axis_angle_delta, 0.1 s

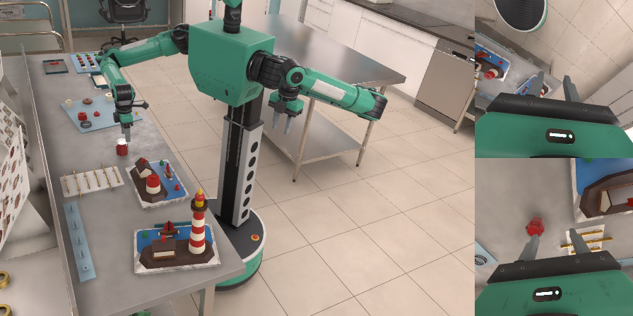R 458 -227 136, 1 1 -100, 43 90 1, 64. L 306 451 410, 0 -2 -100, 1 100 -2, 40. Base. Camera 1384 1017 1085, -68 -47 -56, -62 78 10

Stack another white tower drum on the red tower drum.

right position: -2.2 -5.1 -0.4; rotation: -0.01 0.01 -1.00 3.5
left position: 0.0 0.0 0.0; rotation: 0.98 -0.20 -0.06 0.1
base: 0.0 0.0 0.0
